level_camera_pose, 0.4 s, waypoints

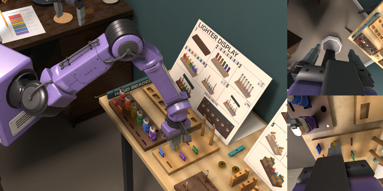R 110 1189 987, 0 100 0, 86 0 51, 3. L -276 901 1372, 0 100 0, 86 0 -51, 94. Base. Camera 1225, 0 69 72, 100 0 0
R527797497500600500586500551003 L431725593500600500586500449094 B500500500

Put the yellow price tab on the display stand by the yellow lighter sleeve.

R526780498500600500586500551000
